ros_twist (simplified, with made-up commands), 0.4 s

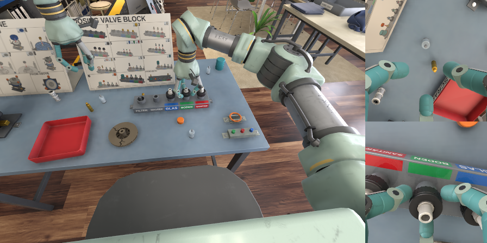R 579 -71 69, 0 0 -100, 33 94 0, 40, tips 0 -27 146, 23 14 146, -25 15 146. L 627 299 187, 0 0 -100, -47 -88 0, 45, tips 0 31 147, 26 -16 146, -26 -15 147. Base. Head -6 52. Camera 102 -7 488, 61 -6 -79, -10 -99 0

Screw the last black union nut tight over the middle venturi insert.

right_twist: {linear: {x: 0.001, y: 0.000, z: 0.000}, angular: {x: 0.00, y: 0.00, z: 2.21}}
right_gripper: {position: 0.044}
right_thumb: {thumb_x: 0.000, thumb_y: -0.007, thumb_z: 0.000}
right_index: {index_x: 0.004, index_y: 0.002, index_z: 0.000}
right_middle: {middle_x: 0.000, middle_y: 0.000, middle_z: 0.000}
left_twist: {linear: {x: 0.000, y: 0.000, z: 0.000}, angular: {x: 0.00, y: 0.00, z: 0.00}}
left_gripper: {position: 0.045}
left_thumb: {thumb_x: 0.000, thumb_y: 0.000, thumb_z: 0.000}
left_index: {index_x: 0.000, index_y: 0.000, index_z: 0.000}
left_middle: {middle_x: 0.000, middle_y: 0.000, middle_z: 0.000}
cmd_vel: {linear: {x: 0.000, y: 0.000}, angular: {z: 0.000}}
head: {pan: 0.00, tilt: 0.00}
